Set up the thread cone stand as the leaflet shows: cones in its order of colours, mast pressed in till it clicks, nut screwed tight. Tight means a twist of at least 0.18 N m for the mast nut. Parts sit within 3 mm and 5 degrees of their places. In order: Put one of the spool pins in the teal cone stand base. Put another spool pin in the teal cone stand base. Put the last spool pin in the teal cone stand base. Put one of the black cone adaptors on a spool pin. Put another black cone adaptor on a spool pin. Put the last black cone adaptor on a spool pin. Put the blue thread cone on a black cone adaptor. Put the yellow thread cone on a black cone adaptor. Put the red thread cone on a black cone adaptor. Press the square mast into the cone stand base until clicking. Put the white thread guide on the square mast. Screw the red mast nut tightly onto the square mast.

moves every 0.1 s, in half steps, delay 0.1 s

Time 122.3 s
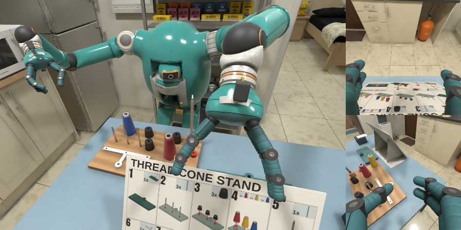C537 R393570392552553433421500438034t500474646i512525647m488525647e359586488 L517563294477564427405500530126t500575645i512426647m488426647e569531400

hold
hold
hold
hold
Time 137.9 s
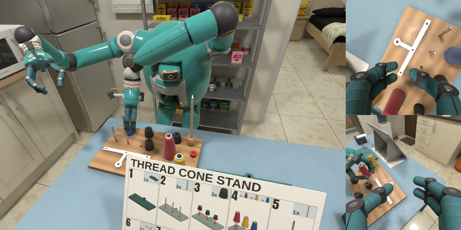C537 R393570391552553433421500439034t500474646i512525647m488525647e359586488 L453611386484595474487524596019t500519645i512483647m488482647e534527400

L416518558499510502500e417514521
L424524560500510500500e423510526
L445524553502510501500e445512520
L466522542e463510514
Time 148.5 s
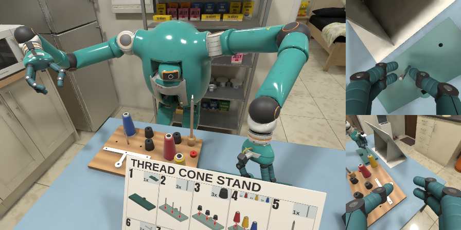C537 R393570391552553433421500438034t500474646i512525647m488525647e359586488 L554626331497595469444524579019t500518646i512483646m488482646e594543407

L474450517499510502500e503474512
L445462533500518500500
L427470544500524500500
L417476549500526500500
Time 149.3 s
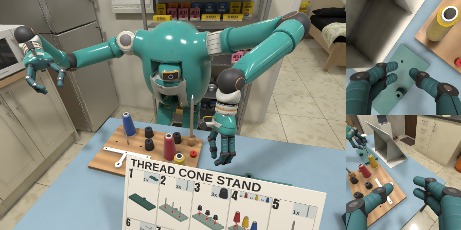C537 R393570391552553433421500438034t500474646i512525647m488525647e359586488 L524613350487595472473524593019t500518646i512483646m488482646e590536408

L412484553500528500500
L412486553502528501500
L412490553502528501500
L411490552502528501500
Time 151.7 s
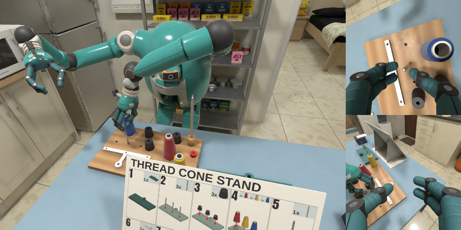C537 R393570391552553433421500439034t500474646i512525647m488525647e359586488 L444623398469595491553525581019t500518646i512483646m488482646e531538396

L496532502500500500500
L499528502
L500518500
hold
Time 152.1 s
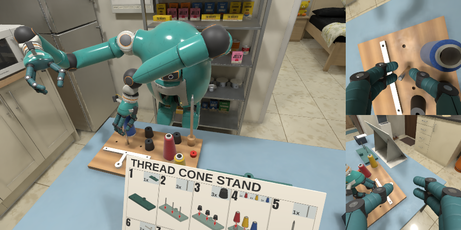C537 R393570391552553433421500438034t500474646i512525647m488525647e359586488 L443628399470595491553524581019t500518646i512483646m488482646e529541396

hold
Lt500495500i500504500m500504500
Lm500505500
L500500500t500495500i500505500
Lt500495500i500505500m500505500
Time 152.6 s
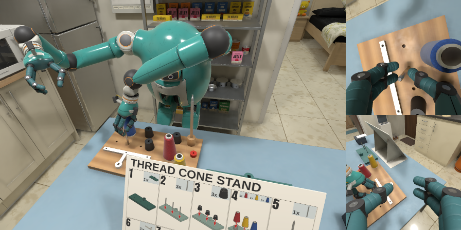C537 R393570391552553433421500438034t500474646i512525647m488525647e359586488 L443628399469595491553525581013t500515646i512485646m488485646e529541396

Lt500495500i500505500m500505500
Lt500495500i500505500m500505500
Lt500495500i500505500m500505500
Lt500499500i500505500m500500499
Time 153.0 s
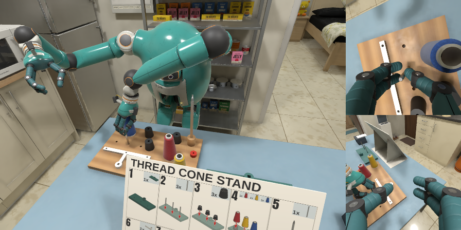C537 R393570391552553433421500438034t500474646i512525647m488525647e359586488 L443628399469595491553525581003t500510646i512491647m488490647e529541396

Lt500497499i500501500m500503499
Lt500494497i500502498m500506497
Lt500491495i500503497m500508497
Lt500492496i500504498m500508497
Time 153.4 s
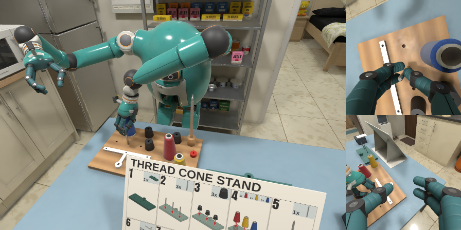C537 R393570391552553433421500438034t500474646i512525647m488525647e359586488 L443628399469595491553525581000t500508646i512495646m488490647e529541396

Lm500509497
hold
hold
L500480500
L501458498
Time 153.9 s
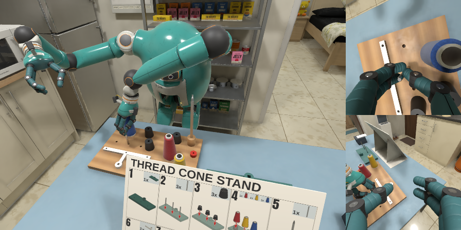C537 R393570391552553433421500438034t500474646i512525647m488525647e359586488 L443628399470595491553525581000t500507645i512497645m488490647e529541396

L512442492500494500500
L526434483500488500500e535460507
L543426475500484500500e548452510
L555422470501480498500e561454510
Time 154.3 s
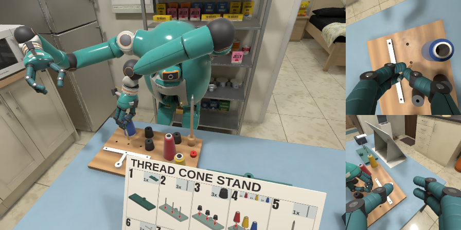C537 R393570391552553433421500438034t500474646i512525647m488525647e359586488 L447615396470595489548525584000t500507645i512497645m488490647e537532398

L566426465501478498500e573462512
L574432462500478500500e574468513
L581448459501478498500e578476514
L582448458500478500500e580478518
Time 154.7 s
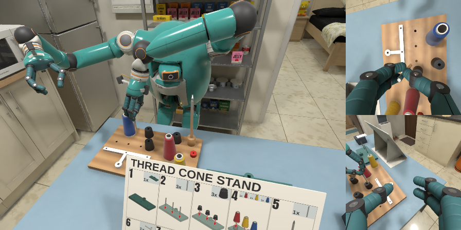C537 R393570391552553433421500438034t500474646i512525647m488525647e359586488 L460602389472595485535524590000t500507645i512497645m488490647e549527399

L588464457500478500500e582492516
L590472454500478500500e576494520
L591482447501478498500
L589490446501478498500
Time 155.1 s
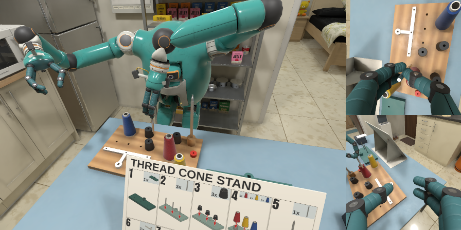C537 R393570391552553433421500438034t500474646i512525647m488525647e359586488 L481592378474595480518525595000t500507645i512497645m488490647e571524404

L589504443500478500500m500510496
L587514442500478500500
L584524439500478500500e544518512
L580532438498478499500e537516511
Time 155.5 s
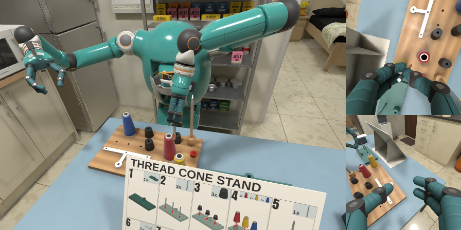C537 R393570391552553433421500438034t500474646i512525647m488525647e359586488 L498593367477595477504524597000t500507645i512497645m488490647e581528407

L574542439498478499500
L570550441500478500500
L564556441500480500500
L562564445500480500500
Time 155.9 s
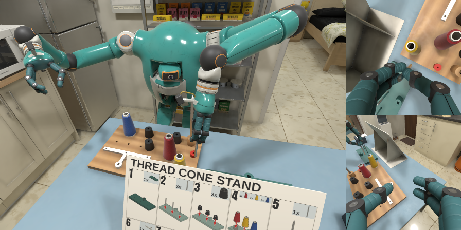C537 R393570391552553433421500439034t500474646i512525647m488525647e359586488 L515601354481595474488524596000t500507645i512497645m488490647e588532408

L557568448500478500500
L551568451498478499500e497524488
L540558463498484499500e496514492
L528542474500490500500
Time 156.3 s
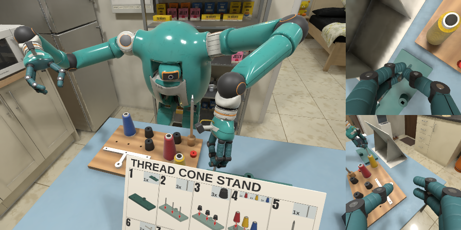C537 R393570391552553433421500439034t500474646i512525647m488525647e359586488 L529618341486595471471524593000t500507645i512497645m488490647e589539405

L516522487500494500500
hold
hold
hold
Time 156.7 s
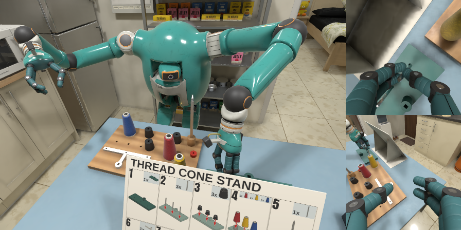C537 R393570391552553433421500438034t500474646i512525647m488525647e359586488 L531622338487595471468524592000t500507645i512497645m488490647e589541405

hold
L502500497
L507500495t500494498m500510495
hold
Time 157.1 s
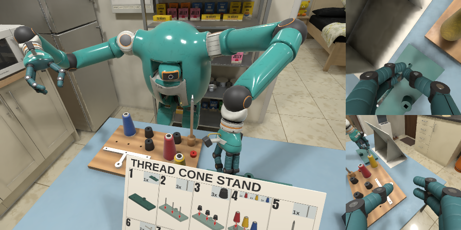C537 R393570391552553433421500438034t500474646i512525647m488525647e359586488 L532622338487595471468524592000t500507645i512497645m488490647e589541405

hold
L500500500
hold
hold
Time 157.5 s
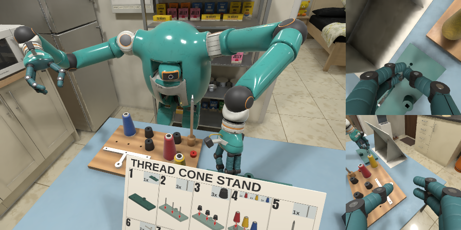C537 R393570391552553433421500438034t500474646i512525647m488525647e359586488 L532622338487595471468524592000t500508646i512497645m488491646e589541405

L493502502
L489502504
hold
hold
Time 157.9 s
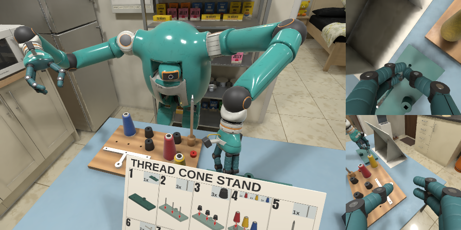C537 R393570391552553433421500438034t500474646i512525647m488525647e359586488 L531622338487595471468524592000t500508646i512497645m488491646e588541404

hold
L497500500
L496504499500500503500
L496506499502500504500
L497506500
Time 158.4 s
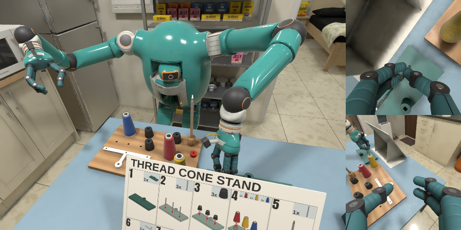C537 R393570391552553433421500438034t500474646i512525647m488525647e359586488 L530623338486595472467523592000t500508646i512497645m488491646e588541404

L499504502
hold
L500504500
L500504500
